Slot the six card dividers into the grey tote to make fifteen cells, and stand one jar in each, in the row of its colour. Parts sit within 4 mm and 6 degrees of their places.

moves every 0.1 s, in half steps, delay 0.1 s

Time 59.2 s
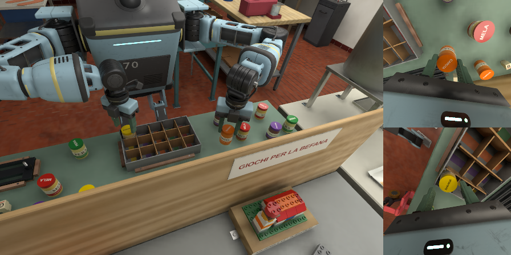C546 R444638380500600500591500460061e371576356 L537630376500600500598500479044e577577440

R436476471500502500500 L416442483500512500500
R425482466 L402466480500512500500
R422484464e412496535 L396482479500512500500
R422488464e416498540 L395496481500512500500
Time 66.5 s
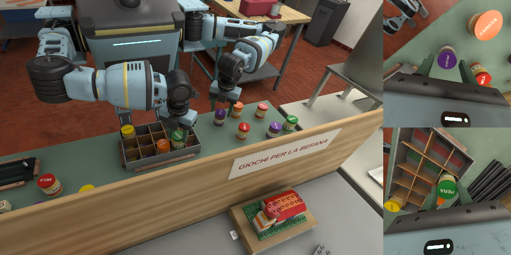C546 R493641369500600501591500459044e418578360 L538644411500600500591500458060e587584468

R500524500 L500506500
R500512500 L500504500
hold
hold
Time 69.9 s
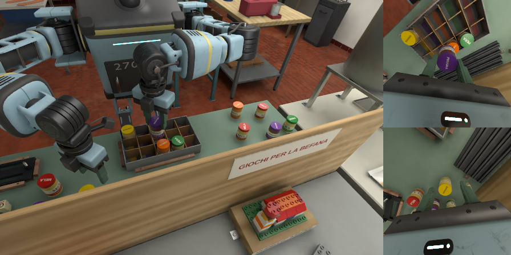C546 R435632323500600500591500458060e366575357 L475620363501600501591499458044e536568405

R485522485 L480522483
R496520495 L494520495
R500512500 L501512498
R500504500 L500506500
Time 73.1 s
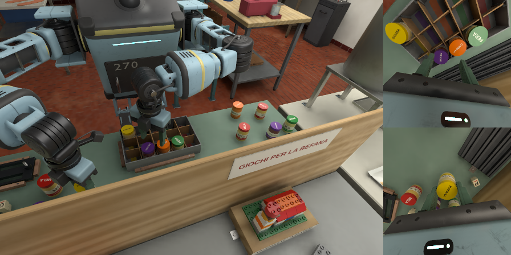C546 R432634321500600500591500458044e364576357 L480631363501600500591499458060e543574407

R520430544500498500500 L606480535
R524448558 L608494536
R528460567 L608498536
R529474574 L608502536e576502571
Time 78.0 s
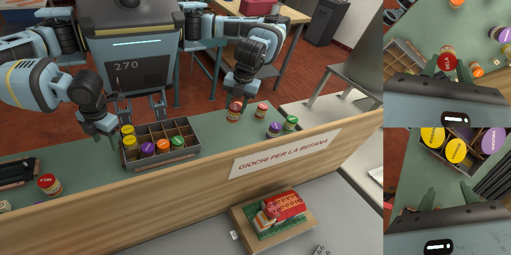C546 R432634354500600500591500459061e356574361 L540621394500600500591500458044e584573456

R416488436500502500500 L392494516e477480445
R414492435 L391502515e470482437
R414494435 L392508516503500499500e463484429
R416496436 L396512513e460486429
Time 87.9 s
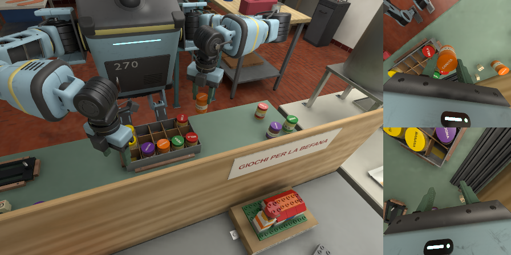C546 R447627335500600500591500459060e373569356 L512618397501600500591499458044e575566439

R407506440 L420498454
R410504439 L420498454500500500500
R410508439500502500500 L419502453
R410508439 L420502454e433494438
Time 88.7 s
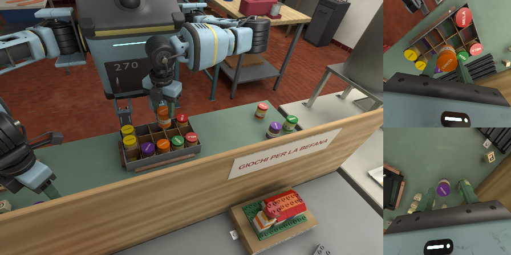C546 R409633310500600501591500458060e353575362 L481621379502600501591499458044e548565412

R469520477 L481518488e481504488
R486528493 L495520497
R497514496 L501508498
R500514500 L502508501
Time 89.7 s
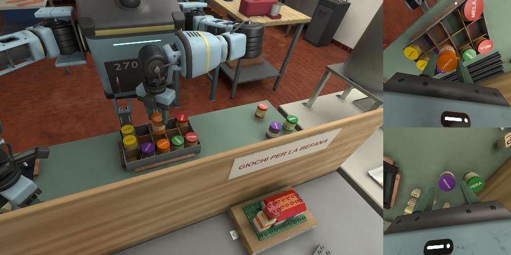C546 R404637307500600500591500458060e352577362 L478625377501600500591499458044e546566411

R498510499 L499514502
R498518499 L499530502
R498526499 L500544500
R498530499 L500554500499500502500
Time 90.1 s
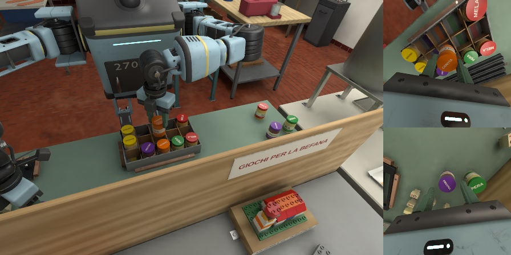C546 R404640307500600500591500458060e352578362 L478630377501600500591499458044e546568410

R500528500 L500558500
R500520500 L502552501
R500514500 L499542502
R500508500 L499528502
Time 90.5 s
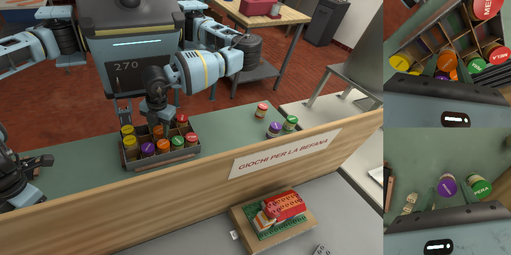C546 R404646307500600500591500458060e352580362 L478643377501600500591499458044e546577409

R500504500 L500518500
R500502500
hold
hold
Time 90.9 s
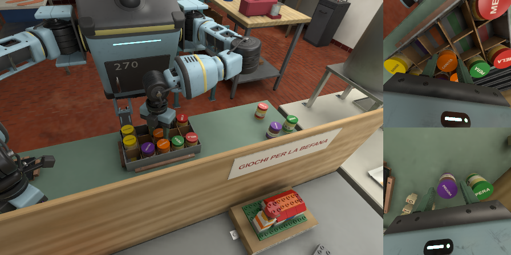C546 R404646307500600500591500458060e352581362 L478645377501600499591499458044e546578409

hold
R500498500500500500460 L500504500500500500516
R500498500500500500460
R500500500500500500460 L500502500
R500500500500500500460
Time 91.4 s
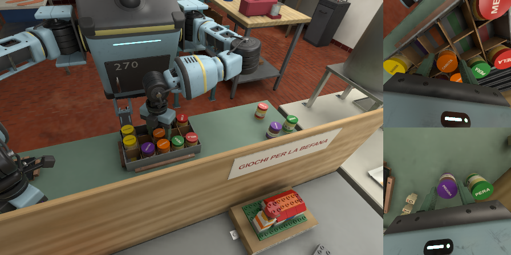C546 R404646307500600500591500458045e352581362 L478645377501600499591499458060e546578409

R500500500500500500490
R500500500500500500490
R500494500500500500490 L500494500
R500484500 L500484500e499482502
R502462501 L504468500
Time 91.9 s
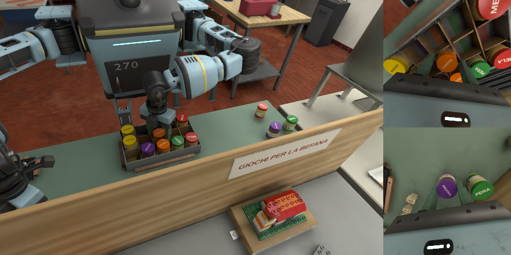C546 R404645307500600501591500458044e352580362 L478644377501600500591499458060e546577409

R504440505 L509448500
R513424518 L527440496
R524412535 L556444488
R537420553 L581458484
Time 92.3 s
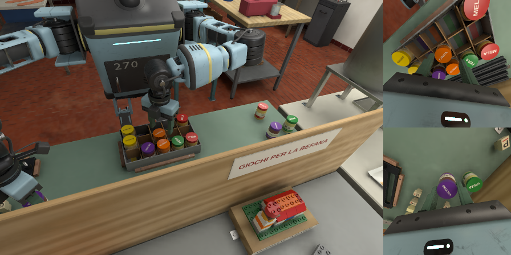C546 R406630310500600500591500458044e351574363 L484632376501600499591499458060e551571413

R549438571 L598472481
R558460580e501476503 L602486481e555496547
R561474586e507478499 L606492479e550498547
R562484589e513484496 L604496478e545504544
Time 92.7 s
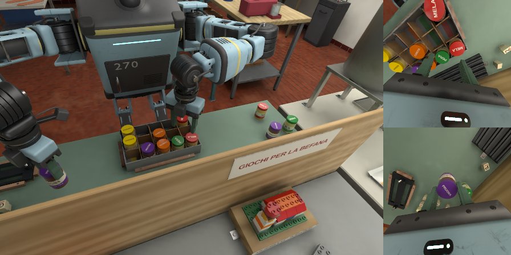C546 R418620327500600500591500458044e351569364 L506628372500600500591500458060e563570423

R562492589e520486492 L606500479e540508541
R564496590 L606502479e534506538
R565498588500498500500 L606502479
R562498589 L606504479
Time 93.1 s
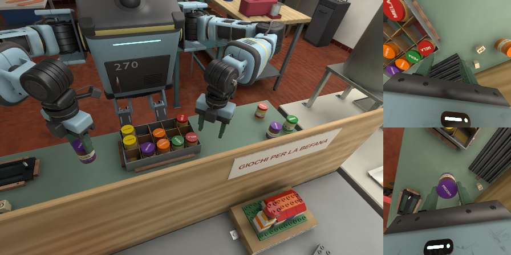C546 R431619346500600500591500459044e357566362 L529628368500600500591500458060e571572431

R564498590 L606504479
R564498590 L605502480
R564500590e565478489 L606504479
R562502589e570476491 L606506479
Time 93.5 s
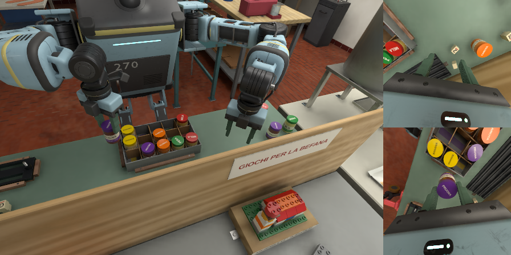C546 R445619365500600500591500459044e369563359 L551629363499600500591501458060e575574436

R563504587 L603510480e503502504
R556510579 L592514483
R545512564 L574514484
R529520544 L549524489
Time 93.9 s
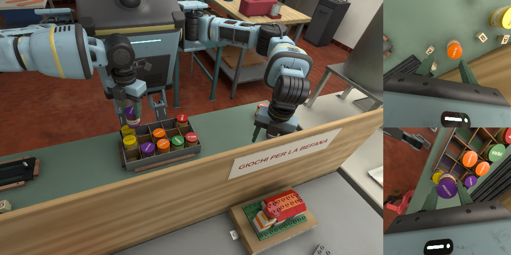C546 R457621382500600500591500459044e384560358 L571632360499600501591501458060e575576436

R515522524 L524524492
R505520507 L508520497
R502512501 L500512500
R500504500 L500506500
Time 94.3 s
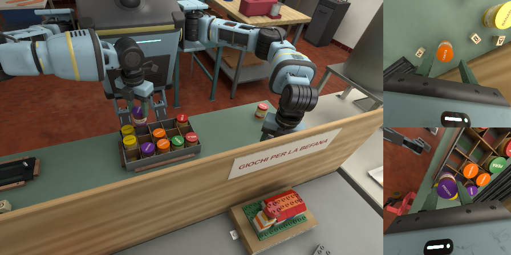C546 R459625385500600500591500459044e388562357 L574636359500600500591501458060e574578435

hold
hold
hold
R502506501500500500506 L496504503
R501516503 L494508503
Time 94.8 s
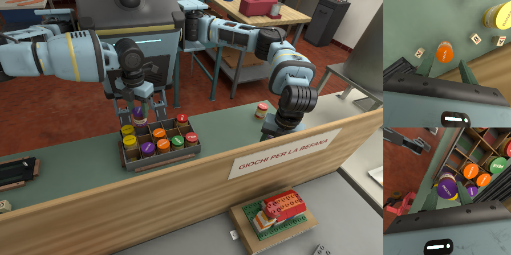C546 R459626385500600500591500459044e388562357 L574636359500600500591500458060e575579436

R501530503 L494518503
R500542500 L494526503
R500556500 L496530503
R500560500 L499528502
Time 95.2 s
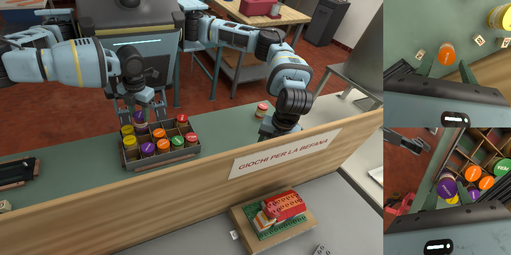C546 R459633385500600500591500459045e389568356 L573641360500600500591500458060e575581436

R500552500 L500524500
R500540500e510518498 L500516500
R500528500e505510498 L500508500e500498500
R500516500e504508500 L499504502
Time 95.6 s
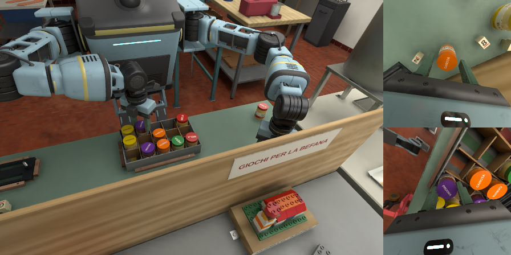C546 R459644385500600501591500459045e390573355 L573645360500600500591500458060e575583436

R500506500e502502501
hold
L501502498
hold
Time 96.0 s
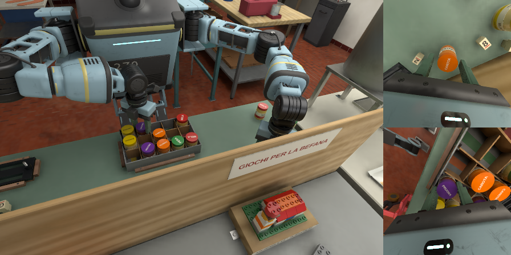C546 R459645385500600501591500459045e390572355 L573646360500600500591500458060e575582436

R500508500500500500516 L500500500500500500460
L500498500500500500460
L500498500500500500460
L500498500500500500460
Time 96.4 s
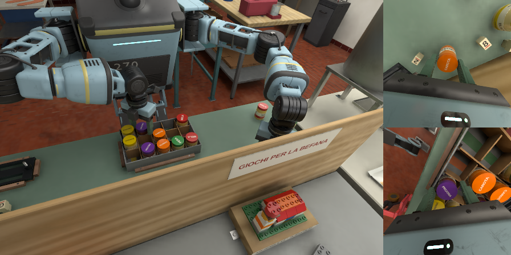C546 R459646385500600501591500459061e391573355 L573646360500600500591500458045e575582436

R498498499 L500496500500500500490
R498488499 L500486500500500500490
R498476499 L498472499498500499490
R497456496 L495446502
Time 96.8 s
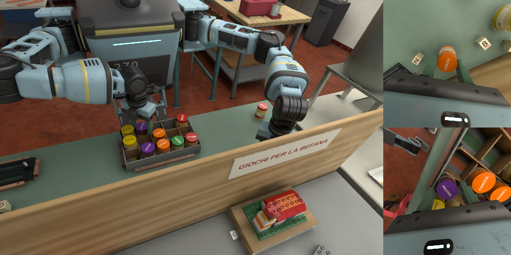C546 R459644385500600501591500459061e390572355 L573644360500600500591500458044e575581436

R493442487 L487426504
R482440461 L465412511
R469452434 L441416519
R461466414 L417430524e501466507
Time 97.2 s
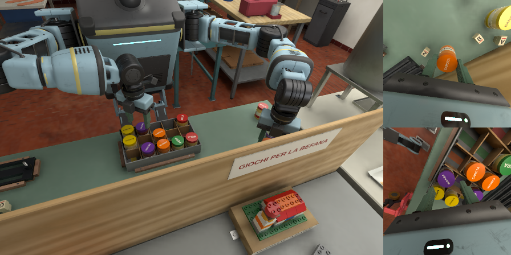C546 R457634381500600500591500459061e385567356 L569631361500600500591500458044e575576437

R457478405e438496506 L401452529502500501500e497470505
R456490403e444500507 L395472533e493478496
R457494401e452502509 L393482532e491480491
R454502402 L389494535
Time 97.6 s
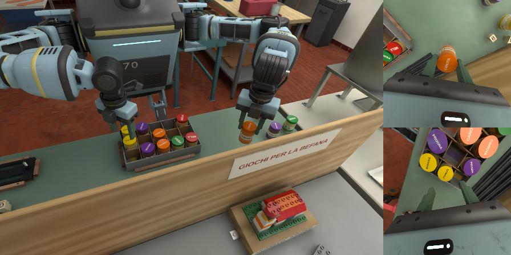C546 R447629359500600501591500459061e370567358 L547619368501600500591499458044e575569438

R455502400 L389496535
R455502400 L389496535502500501500
R457502401 L389498535
R457502401 L389498535e468484463
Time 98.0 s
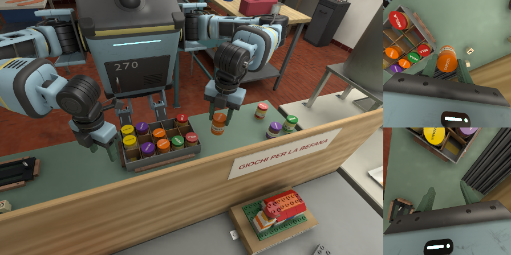C546 R438629337500600501591500459061e364570358 L523618375501600500591499458044e571567432

R456502403497502501500 L389498535e460478459
R456502403 L389498535
R456506403 L392500534
R458506404 L392500534
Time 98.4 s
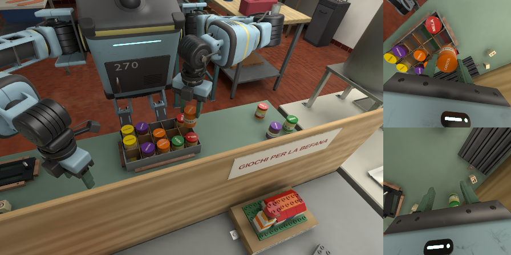C546 R428630316500600500591500458061e365573358 L499618382501600500591499459044e561563423

R460510409 L395506533502500501500
R467514422 L407510531
R474518437 L427516523e446492465
R487524464498500499500 L454520514
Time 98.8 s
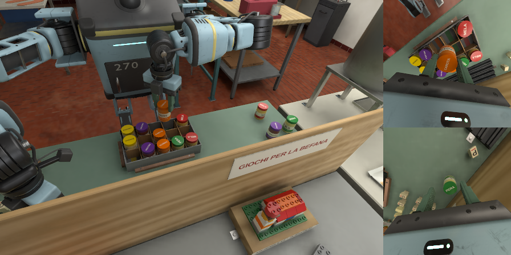C546 R420633298500600500591500458061e371576356 L478620388501600501591499459044e548561413

R495524484 L478522507
R500516496 L494518503
R501510498 L499512502
hold
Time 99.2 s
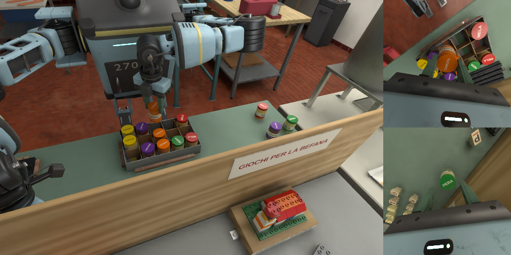C546 R418637294500600500591500458061e372578355 L474624390501600501591499459044e546563412

hold
hold
R500504500 L501506498500500500506
R501510498 L502516496
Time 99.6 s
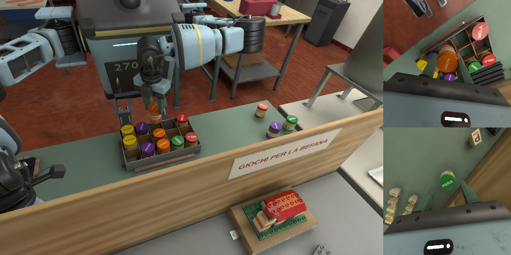C546 R418638294500600500591500458061e372578355 L474625390501600500591499459044e546563412

R501520498e504502500 L499530497
R503528499 L498544499
R500532500 L499558502
R500532500 L501562503
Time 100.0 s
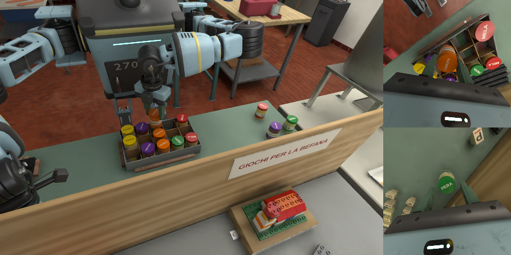C546 R419643294500600500591500458061e373580355 L474635389501600501591499459045e546568410

R501520498 L502554501
R500514500 L500542500
R499510502 L500530500
R500506500 L500520500
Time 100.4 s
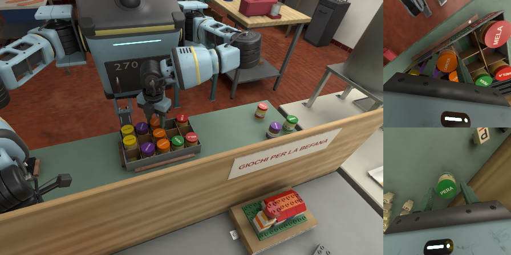C546 R419647294500600500591500458061e373582355 L474645389501600501591499459045e546574409

R500502500
L502506501500502500500
hold
hold
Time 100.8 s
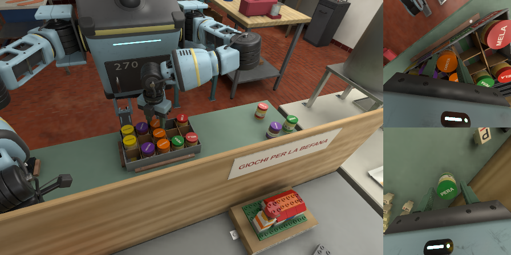C546 R419647294500600500591500458061e373582355 L474645389501600500591499458045e546575409

R501500498500500500460 L500506500500500500516
R501500498500500500460
R500500500500500500460
R500498500500500500490
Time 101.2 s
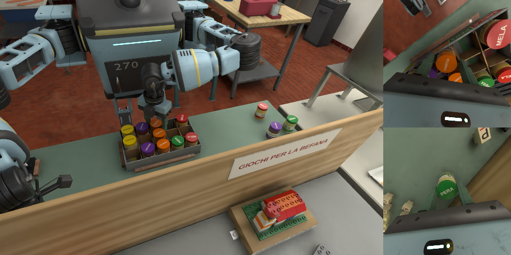C546 R419647294500600500591500458045e373582355 L474645389501600500591499458060e546575409

R500498500500500500490 L499500502
R500488500500500500490 L499492502
R499472502 L501478503
R503446504 L509456500
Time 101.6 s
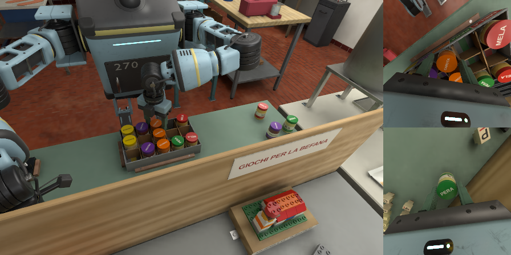C546 R419645294500600500591500458044e373581355 L474643389501600500591499458061e546574409

R510426512 L522444500e518460518
R523414530 L554450501
R536414548 L584462503
R552432565 L604476505
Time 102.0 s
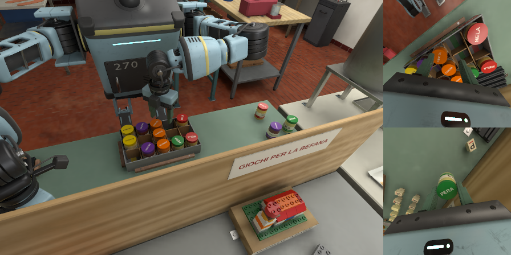C546 R423628300500600499591500458044e371572356 L485633390501600500591499458061e555568417

R564450576 L611484504
R566470584 L614490501
R567482587e511478501 L614494501e565506579
R569492588e520482501 L614498503e559504581
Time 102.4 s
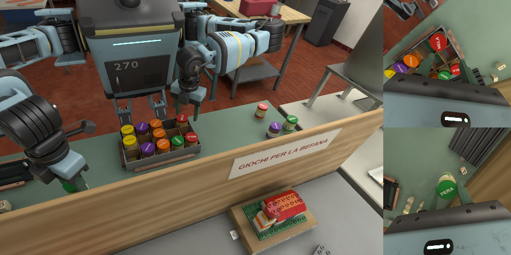C546 R437621317500600499591500458044e371567357 L509631391500600500591500458061e572569433

R571496589e528486499 L614498503e552506581
R571498589e533490497 L614498503
R569498588502498501500e539488498 L612498502
R571498589e548488498 L614500503499498497500
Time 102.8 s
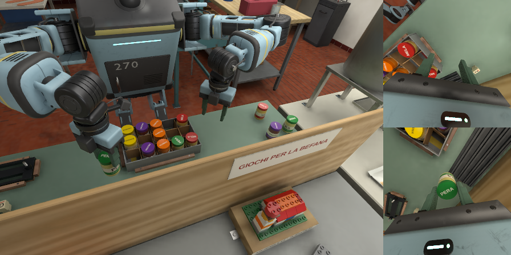C546 R452620336500600500591500459044e378565357 L533630392500600500591501458061e581571450

R572496587e552486500 L614498503
R571498589 L614498503
R569496588501500498500 L614496503
R569498588 L612498502
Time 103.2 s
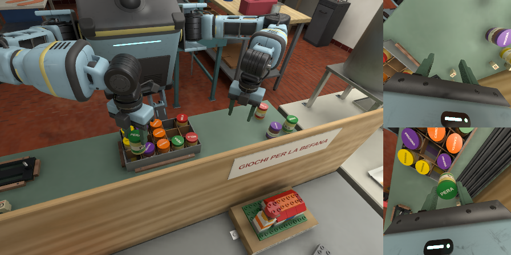C546 R467620355500600500591500459044e391562357 L557630393500600500591500458061e586575463

R569500588 L612502502e507504538
R569502588 L614504503e505500530
R565506583 L608506505
R557516573 L593514503
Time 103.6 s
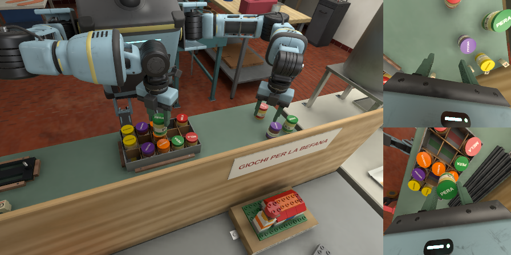C546 R482621374500600500591500459044e406560360 L581631394500600500591501458061e587576470

R546514558 L574514500
R527520534 L543522500
R512522515 L521524499
R503518504 L505518498
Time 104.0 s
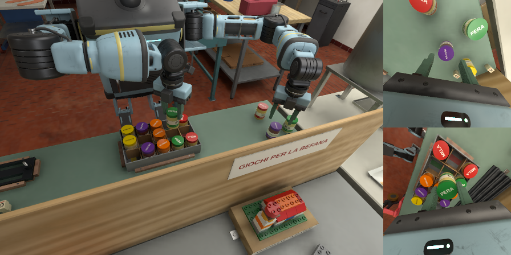C546 R489625382500600500591500459044e415562362 L592635394500600500591500458061e587578470

R500510500 L500510500
hold
L500502500
hold
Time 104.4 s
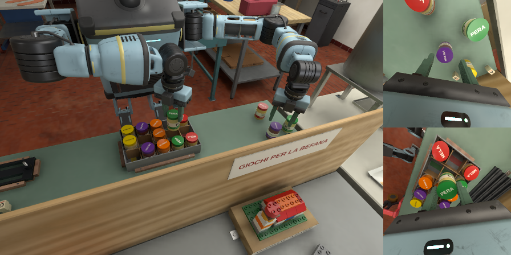C546 R489626383500600501591500459044e415563362 L593637394500600500591500458061e587578470

hold
R499506497500498500506 L497502501
R500514496 L494506503
R499528497 L492516503
R498542499 L492526503
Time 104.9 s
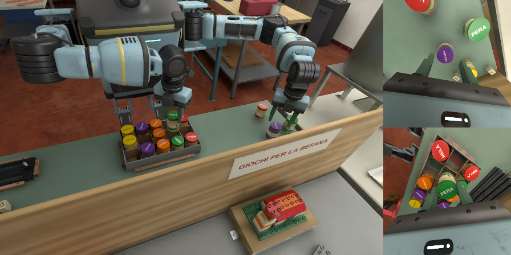C546 R489629382500600501592500460045e415565361 L592637394500600500591500458061e587579470

R500556500499500502500e508524497 L496530503
R501558498e510524498 L499528502
R500552500e507522499 L500522500e501500498
R500538500 L500514500
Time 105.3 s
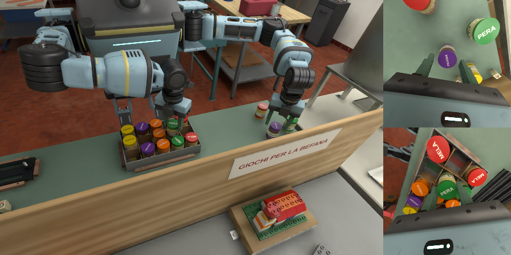C546 R488641382499600500592501460045e417570361 L591644395500600500591500458061e588580470

R500526500 L500506500
R500518500 L499506502
R500508500 L500502500
hold
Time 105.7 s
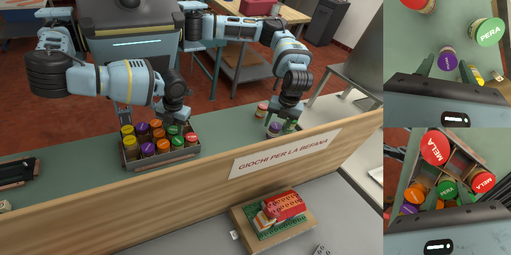C546 R489646382500600500592500460045e417573361 L591645395500600500591500458061e588580470

hold
R499504502500500500516 L500500500500500500460
L500500500500500500460
L500500500500500500460
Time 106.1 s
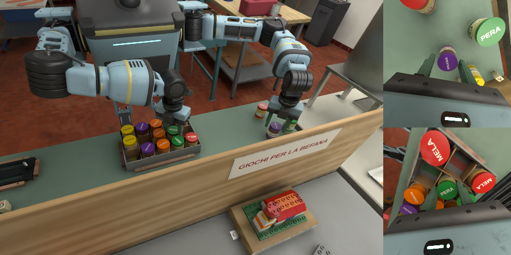C546 R488646382500600500592500460060e417573361 L591645395500600500591500458045e588580470

L500500500500500500460
L502500501500500500490
L502500501500500500490
R500496500 L500494500500500500490
R500488500 L500482500
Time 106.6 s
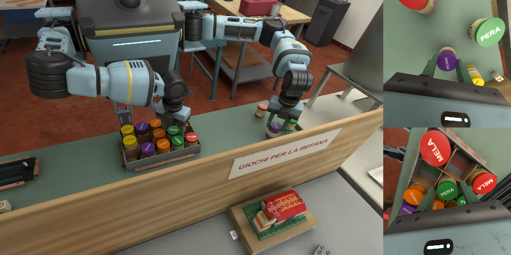C546 R488646382500600500592500460061e417573361 L591645395500600500591500458044e588580470

R500474500 L496460498
R498458499 L492436498
R487446495 L475416496
R469440490 L450410492
